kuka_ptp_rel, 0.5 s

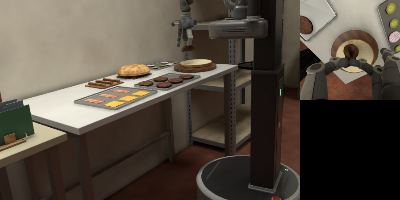R joints -5 26 -34 129 18 38 -12, 428 -173 1013, 0 0 -100, 68 -73 0, 0, tips 0 -15 158, 30 97 176, 0 7 160, -30 94 177. Torso joints 883. Base. Camera -424 1677 1252, 51 -81 -28, -86 -51 -8

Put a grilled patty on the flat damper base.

PTP_REL {A1 15.46, A2 6.35, A3 2.53, A4 -8.40, A5 1.44, A6 2.94, A7 -15.84}
GRIP(0.4)
SET_middle({middle_x 0.0, middle_y -0.9, middle_z -0.6})
